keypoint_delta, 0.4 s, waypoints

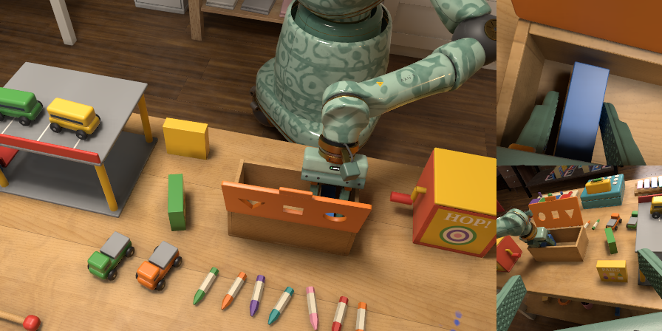R -116 409 928, 17 39 -90, -99 9 -15, 110. L 158 728 496, -7 91 -40, -98 0 18, 41. Camera 780, 1 77 64, 100 -2 0

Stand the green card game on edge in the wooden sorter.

R499500500501501500501501500 L500487500501500500501500501
